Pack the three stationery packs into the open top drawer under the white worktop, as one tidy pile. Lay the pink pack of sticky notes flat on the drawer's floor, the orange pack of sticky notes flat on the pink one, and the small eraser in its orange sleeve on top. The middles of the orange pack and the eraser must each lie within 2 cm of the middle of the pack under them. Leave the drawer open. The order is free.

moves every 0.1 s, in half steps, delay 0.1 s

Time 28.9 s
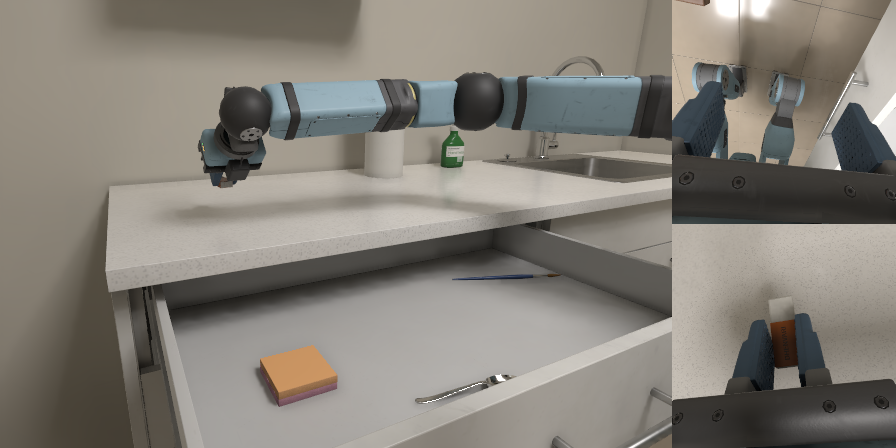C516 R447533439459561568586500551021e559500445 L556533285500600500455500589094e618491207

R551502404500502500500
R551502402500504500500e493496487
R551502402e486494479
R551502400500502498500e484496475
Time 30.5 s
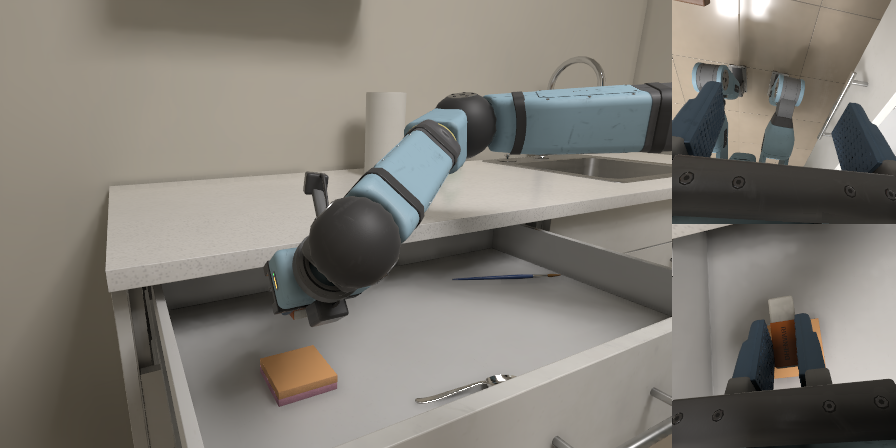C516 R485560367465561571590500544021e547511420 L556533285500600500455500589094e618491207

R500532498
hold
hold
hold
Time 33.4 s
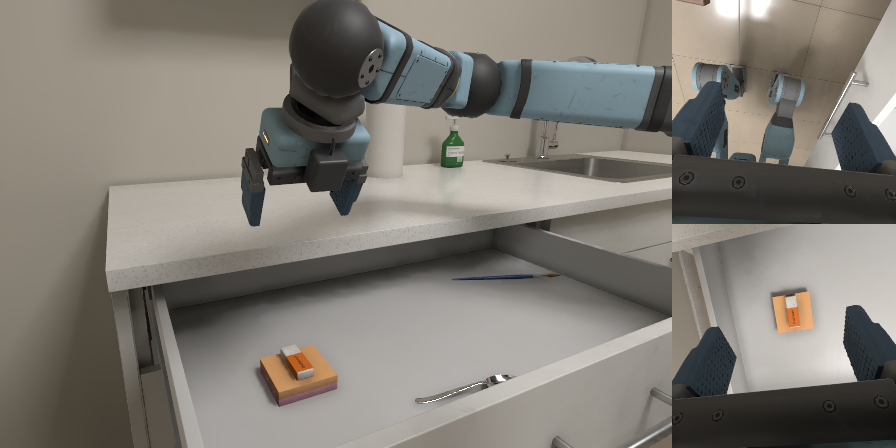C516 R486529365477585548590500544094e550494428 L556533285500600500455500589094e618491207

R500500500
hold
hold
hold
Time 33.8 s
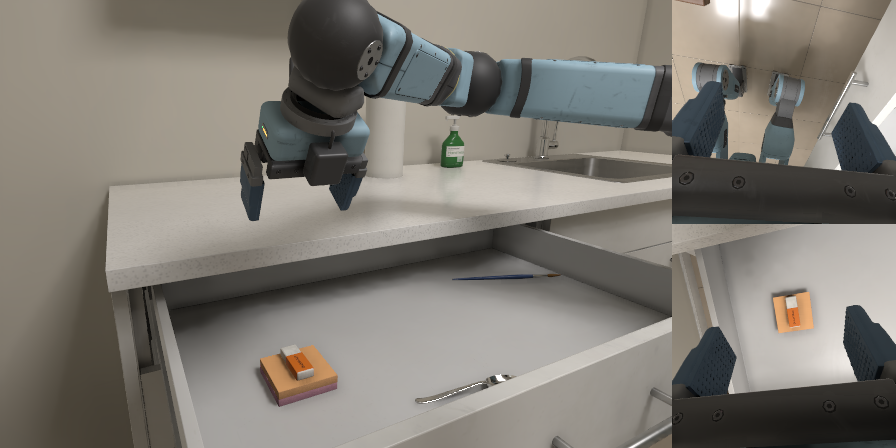C516 R486528365477585548590500544094e550494427 L556533285500600500455500589094e618491207

hold
hold
hold
hold
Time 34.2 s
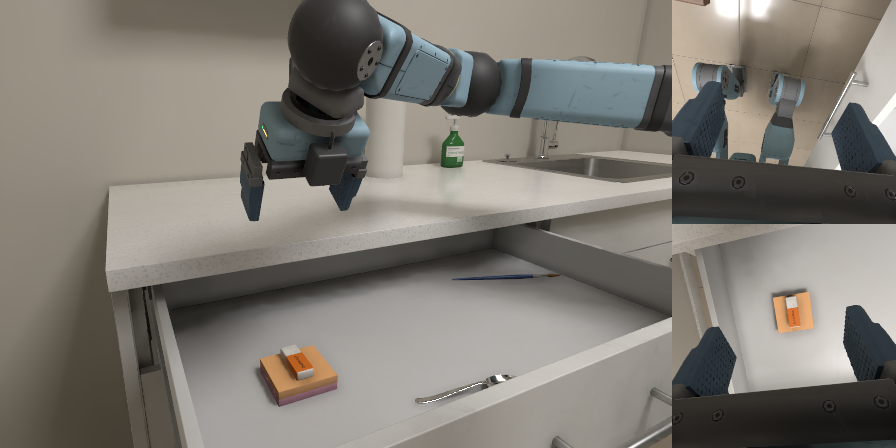C516 R486528365477585548590500544094e550494427 L556533285500600500455500589094e618491207

hold
hold
hold
hold
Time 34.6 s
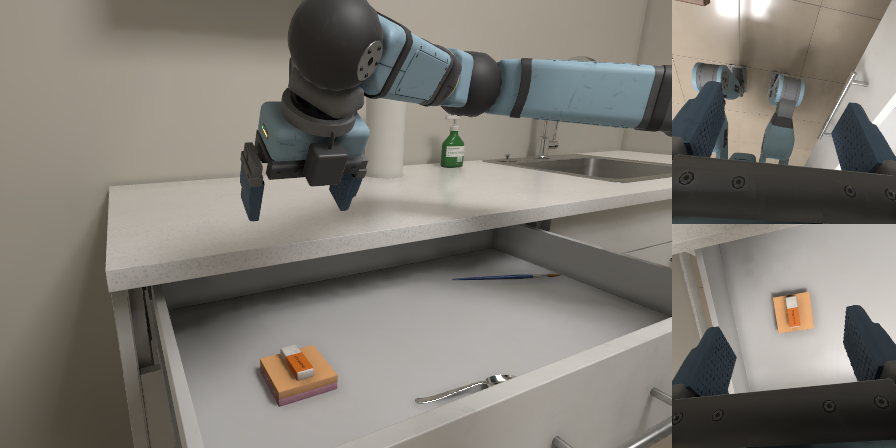C516 R486528365477585548590500544094e550494427 L556533285500600500455500589094e618491207

done
